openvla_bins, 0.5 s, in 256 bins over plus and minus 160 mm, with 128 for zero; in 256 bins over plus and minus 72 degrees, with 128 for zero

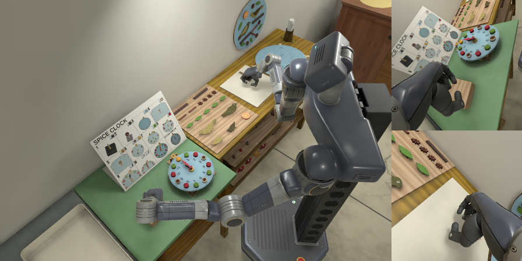R 317 -271 1812, 6 64 77, -85 -37 38, 12, tips 17 28 106, 18 66 108, 6 44 74, -10 40 66, -22 39 60. L -141 306 1234, 7 63 77, 6 77 -63, 9, tips 17 -30 106, 18 -64 108, 7 -44 74, -10 -40 66, -21 -39 60. Base. Camera 1296, -7 -63 -77

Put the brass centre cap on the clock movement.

170 75 174 129 135 136 31 128 128 128 128 128 128 128 128 128 128 128 128 128 128 128 128 128 128 128 128 128 24 128 128 128 128 128 128 128 128 128 128 128 128 128 128 128 128 128 128
